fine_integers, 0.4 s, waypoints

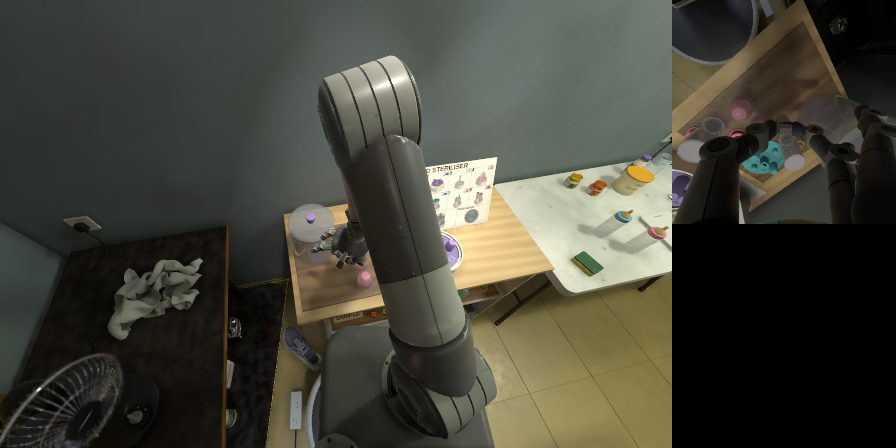R 452 136 209, 10 17 -98, 45 87 20, 13, tips 0 -20 175, 30 100 174, 0 17 177, -30 95 176. Camera 12 158 1035, 57 1 -82, 1 -100 0
45244,13570,20896,7229,29860,2909,1287,0,-1959,17460,3034,9963,17415,0,1659,17708,-3034,9526,17577

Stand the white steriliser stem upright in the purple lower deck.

47808,10807,22460,11371,27896,3861,0,0,565,16231,3034,9612,17581,0,-2266,15506,-3034,9486,17591
